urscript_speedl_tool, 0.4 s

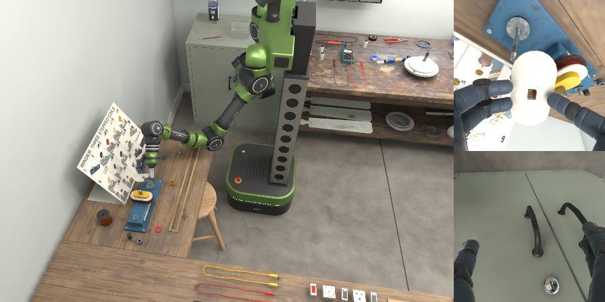R 116 1577 2052, -10 91 39, -99 -13 5, 126, tips 0 -75 146, 12 74 147, -12 74 147. L -395 1268 937, -41 87 -27, 49 -4 -87, 38, tips 0 29 129, 12 -26 130, -12 -26 131. Base. Camera 2175, 0 76 65, 100 1 0

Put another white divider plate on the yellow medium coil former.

speedl(in_tool([0.000, 0.000, 0.000, 0.00, 0.00, 0.00]), a=5) # right
rq_move(0) # right
set_thumb([0.000, 0.000, 0.000]) # right
set_index([0.000, 0.000, 0.000]) # right
set_middle([0.000, 0.000, 0.000]) # right
speedl(in_tool([-0.047, 0.079, 0.009, 0.23, 0.59, 0.95]), a=5) # left
rq_move(208) # left
set_thumb([0.000, 0.000, 0.000]) # left
set_index([0.000, 0.000, 0.000]) # left
set_middle([0.000, 0.000, 0.000]) # left
set_base([0.000, 0.000, 0.000])
